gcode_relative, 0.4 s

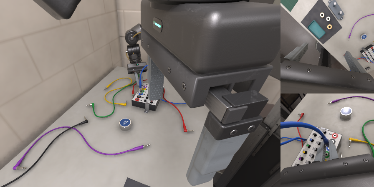R 351 -492 909, 1 74 -67, 100 -1 0, 12. L 450 83 1229, 0 0 -100, 0 -100 0, 110. Base. Camera 513 190 1358, -19 -78 -59, -97 24 -2

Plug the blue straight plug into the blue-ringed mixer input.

T1 G91 G1 X-0.3 Y-0.3 Z-15.4 A0.0 B0.0 C0.0 S0.0
